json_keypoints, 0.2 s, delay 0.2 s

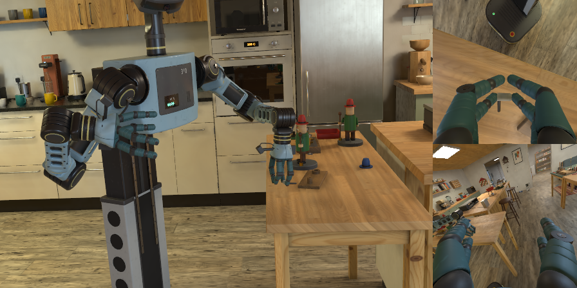R 287 -364 358, 75 64 -19, 56 -76 -33, 112, tips 19 -66 131, 19 66 131, -19 66 131, -19 -66 131. L 356 232 68, -7 -6 -100, -69 72 0, 3, tips 19 11 128, 19 -8 127, -19 -19 131, -19 19 131. Base. Camera 1036 -1319 599, -50 84 -22, 86 50 -7
{"right": {"points": [197.7, -440.5, 380.8, 250.3, -314.2, 379.6, 324.3, -414.0, 336.1], "thumb": [18.6, -65.8, 131.2], "index": [18.6, 65.7, 131.2], "middle": [-18.6, 65.7, 131.2], "ring": [-18.6, -65.7, 131.2]}, "left": {"points": [364.4, 239.4, 187.1, 348.4, 240.4, 67.7, 364.2, 224.1, 67.6], "thumb": [18.8, 11.2, 128.3], "index": [18.6, -7.6, 127.2], "middle": [-18.6, -19.2, 131.2], "ring": [-18.6, 19.0, 131.1]}, "base": [0.0, 0.0, 0.000]}

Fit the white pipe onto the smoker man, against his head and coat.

{"right": {"points": [197.1, -440.6, 380.7, 249.7, -314.2, 379.6, 323.9, -414.1, 336.3]}, "left": {"points": [364.1, 239.3, 187.3, 348.3, 240.1, 67.8, 363.8, 224.1, 67.7], "thumb": [18.8, 11.0, 128.2], "index": [18.6, -8.1, 127.1], "middle": [-18.6, -6.0, 126.5], "ring": [-18.6, 5.2, 126.6]}, "base": [-11.5, 12.6, -0.001]}
